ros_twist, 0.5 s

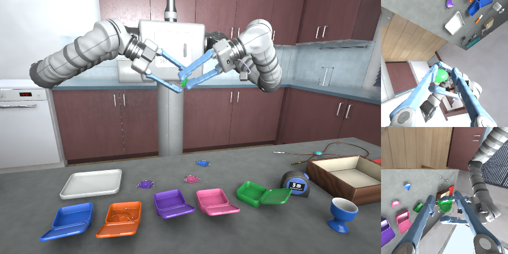R 448 -38 292, 4 85 -52, -33 50 80, 54. L 478 -29 298, -23 -81 -53, 59 -56 59, 37. Camera 1125 -194 366, -91 26 -33, 26 96 3

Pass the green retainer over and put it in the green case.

right_twist: {linear: {x: 0.000, y: 0.000, z: 0.000}, angular: {x: 0.00, y: 0.00, z: -0.01}}
right_gripper: {position: 0.070}
left_twist: {linear: {x: 0.000, y: 0.000, z: 0.000}, angular: {x: 0.00, y: -0.01, z: 0.00}}
left_gripper: {position: 0.032}
